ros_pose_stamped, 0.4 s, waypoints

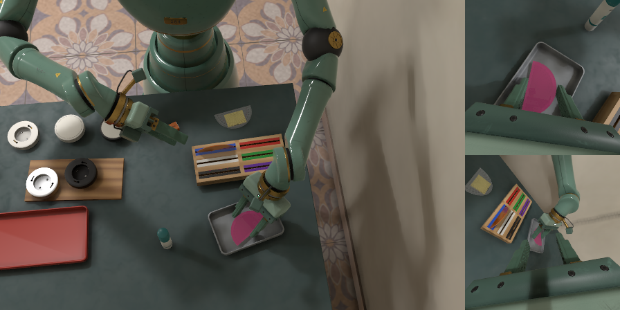R 538 33 210, 19 82 -53, 34 45 82, 50. L 663 190 21, 37 -41 -83, -74 -67 0, 54. Camera 1023 151 1191, -42 0 -91, -2 100 1
right_pose: {position: {x: 0.5378, y: 0.0331, z: 0.2095}, orientation: {x: 0.199, y: 0.853, z: 0.483, w: 0.000}}
right_gripper: {position: 0.0505}
left_pose: {position: {x: 0.6628, y: 0.1899, z: 0.0205}, orientation: {x: 0.874, y: -0.391, z: 0.264, w: 0.116}}
left_gripper: {position: 0.0541}

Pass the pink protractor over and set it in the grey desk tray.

right_pose: {position: {x: 0.5378, y: 0.0332, z: 0.2095}, orientation: {x: 0.199, y: 0.853, z: 0.483, w: 0.000}}
left_pose: {position: {x: 0.6629, y: 0.1899, z: 0.0206}, orientation: {x: 0.874, y: -0.391, z: 0.264, w: 0.116}}
left_gripper: {position: 0.0661}
